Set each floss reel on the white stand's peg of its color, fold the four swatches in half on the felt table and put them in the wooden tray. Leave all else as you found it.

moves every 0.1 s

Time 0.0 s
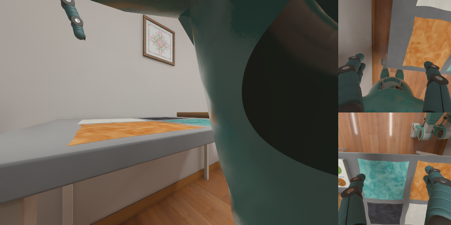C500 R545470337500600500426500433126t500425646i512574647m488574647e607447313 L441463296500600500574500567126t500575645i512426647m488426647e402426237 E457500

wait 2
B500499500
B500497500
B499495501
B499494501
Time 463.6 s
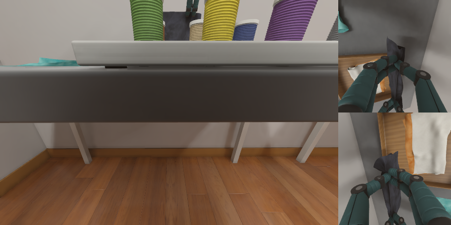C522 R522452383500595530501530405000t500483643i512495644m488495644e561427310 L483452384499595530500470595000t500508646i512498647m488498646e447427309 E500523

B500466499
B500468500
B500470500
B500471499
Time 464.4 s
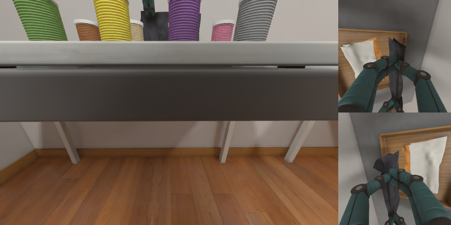C523 R523455378500595530499530405000t500483643i512495644m488495644e561430304 L484456380500595530502470595000t500508646i512498647m488498646e448430305 E500523

B500486499
B500490500
B500493500
hold
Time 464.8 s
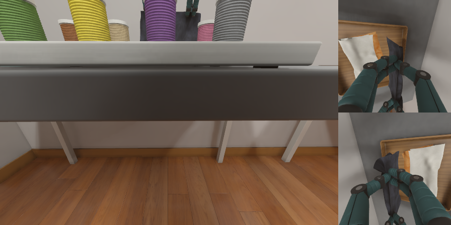C522 R521454382500595530500530405000t500483643i512495644m488495644e559429308 L482454384500595530501470595000t500508646i512498647m488498646e445429309 E500523

hold
hold
hold
hold
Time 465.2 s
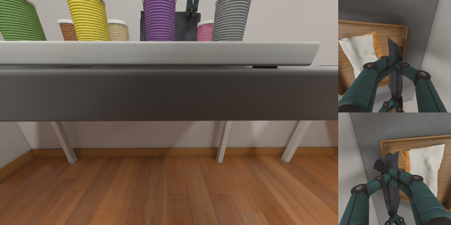C522 R521454382500595530500530405000t500483643i512495644m488495644e559429308 L482454384500595530501470595000t500508646i512498647m488498646e445429309 E500523

hold
R500500500 L500500500
hold
hold
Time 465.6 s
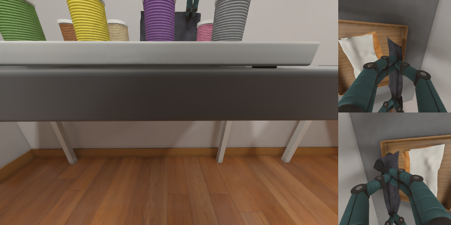C522 R521454382500595530500530405000t500483643i512495644m488495644e559429308 L482454384500595530501470595000t500508646i512498647m488498646e445429309 E500523

hold
hold
hold
hold
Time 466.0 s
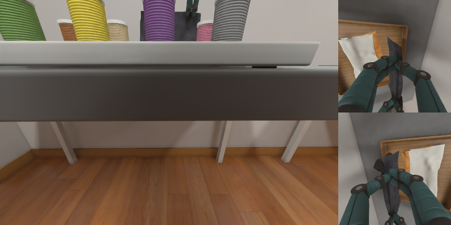C522 R521454382500595530500530405000t500483643i512495644m488495644e559429308 L482454384500595530501470595000t500508646i512498647m488498646e445429309 E500523

hold
hold
hold
hold
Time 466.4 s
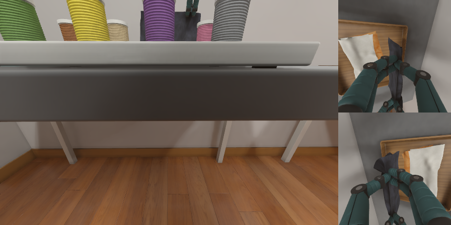C522 R521454382500595530500530405000t500483643i512495644m488495644e559429308 L482454384500595530501470595000t500508646i512498647m488498646e445429309 E500523

hold
hold
R500502501 L499502501
R500504501 L499504501
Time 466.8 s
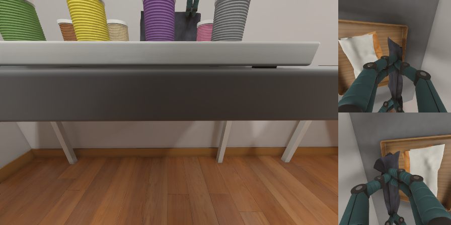C522 R521454382500595530500530405000t500483643i512495644m488495644e559429308 L482454384500595530501470595000t500508646i512498647m488498646e445429309 E500523

R500506502 L499506502
R500507503501500500500 L499507503501500500500
R500510503 L499509503
R500512503 L499512503501499500500
